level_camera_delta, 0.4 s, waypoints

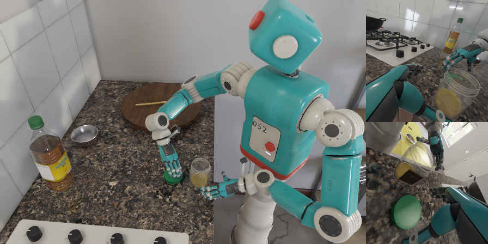R -39 696 638, 0 100 0, 50 0 -87, 63, tips 10 -17 76, 14 79 77, 3 79 77, -8 80 75, -19 77 61. L 86 684 568, -61 40 68, 75 0 66, 63, tips 10 19 75, 14 -81 75, 3 -81 76, -8 -81 74, -19 -79 60. Camera 748, 0 62 78, 100 1 0

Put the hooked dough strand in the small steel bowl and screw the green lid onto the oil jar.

R501503500t500500500i500498501m500498501r500498501l500498502 L500502504500499500500t500500500i500500500m500500500r500500500l500500500
